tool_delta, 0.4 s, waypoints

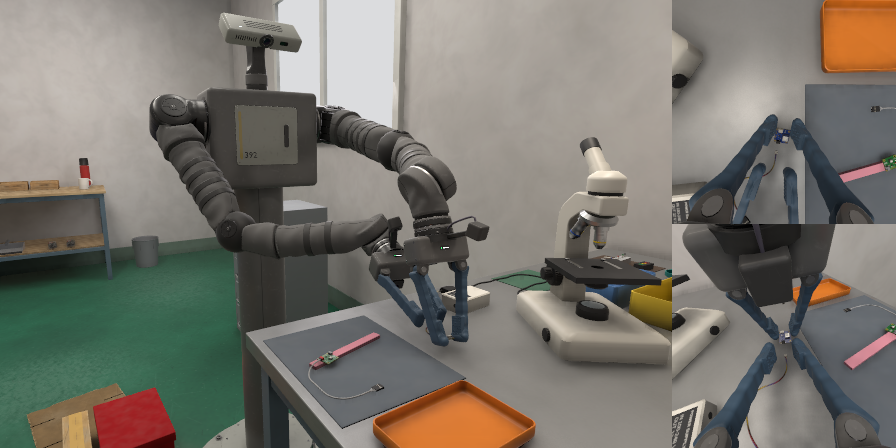R 163 293 687, 31 39 -87, -94 0 -33, 26. L 183 301 623, 12 94 -31, -93 0 -36, 21. Camera 1150, 0 19 98, 100 0 0

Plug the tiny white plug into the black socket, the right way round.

R500500501501500500500 L500500500500500500491
